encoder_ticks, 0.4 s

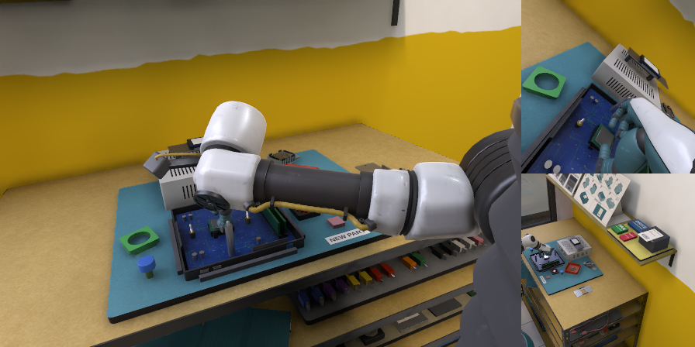R joints 7 2 87 -30 -71 57, 461 -329 36, 2 -3 -100, 60 -80 3, 15, tips 17 25 107, 17 68 108, 6 44 74, -10 40 66, -21 39 60. Torso joints 455. Base. Camera 233 118 356, 28 -86 -42, -96 -27 -7
2127,2072,3043,1706,1236,2697,15,17,25,107,17,68,108,6,44,74,-10,40,66,-21,39,60,455,0,0,2048

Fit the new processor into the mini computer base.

2130,2072,3062,1710,1216,2685,30,15,15,107,16,78,107,6,44,75,-10,40,67,-21,39,60,455,0,0,2048
